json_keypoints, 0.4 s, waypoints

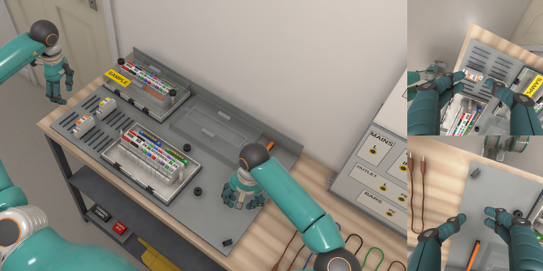R 480 -171 122, 0 1 -100, -21 98 1, 32, tips 0 -25 146, 12 24 147, -12 24 147. L 504 469 188, 0 0 -100, 97 23 0, 38, tips 0 28 146, 12 -27 147, -12 -27 147. Base. Camera -45 -279 1126, 54 25 -80, 49 -87 6
{"right": {"points": [480.4, -171.2, 241.8, 485.6, -195.9, 121.7, 475.0, -145.3, 122.0], "thumb": [0.0, -24.7, 145.7], "index": [11.5, 24.3, 147.0], "middle": [-11.5, 23.9, 146.6]}, "left": {"points": [503.4, 469.4, 307.8, 531.8, 475.9, 187.8, 475.5, 462.8, 187.7], "thumb": [0.0, 27.9, 146.0], "index": [11.5, -26.6, 146.7], "middle": [-11.5, -27.2, 146.9]}, "base": [0.0, 0.0, 0.000]}

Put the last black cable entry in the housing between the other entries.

{"right": {"points": [430.8, -178.8, 215.4, 420.1, -201.5, 95.2, 441.3, -154.3, 95.5], "thumb": [0.0, -25.2, 146.1], "index": [11.5, 24.2, 147.1], "middle": [-11.5, 24.1, 146.8]}, "left": {"points": [499.3, 489.1, 306.9, 528.1, 489.7, 187.0, 470.7, 487.8, 186.9], "thumb": [0.0, 28.0, 146.0], "index": [11.5, -26.3, 146.8], "middle": [-11.5, -27.1, 146.9]}}
